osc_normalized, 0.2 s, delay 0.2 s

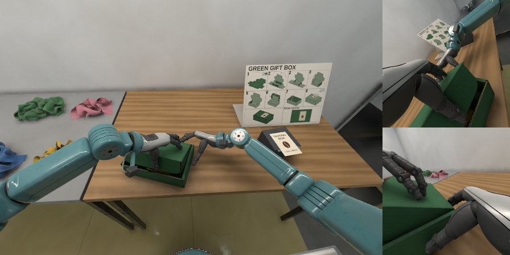R 500 -45 834, -28 76 -59, 92 38 5, 96, tips 15 -13 123, 21 100 126, 4 106 126. L 449 26 898, -1 -22 -98, -58 80 -17, 94, tips 15 8 124, 21 -100 126, 4 -101 125. Base. Head -8 47. Camera 148 -12 1360, 67 -10 -73, -15 -99 0

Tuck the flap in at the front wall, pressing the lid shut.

[0.000, 0.000, 0.000, 0.000, 0.000, 0.000, -1.00, 0.000, 0.000, 0.000, 0.000, 0.000, 0.000, 0.000, 0.000, 0.000, 0.000, 0.000, 0.000, 0.000, 0.000, 0.000, -0.63, 0.000, 0.000, 0.000, 0.000, 0.000, 0.000, 0.000, 0.000, 0.000, 0.000, 0.000, 0.000, 0.000, 0.000]
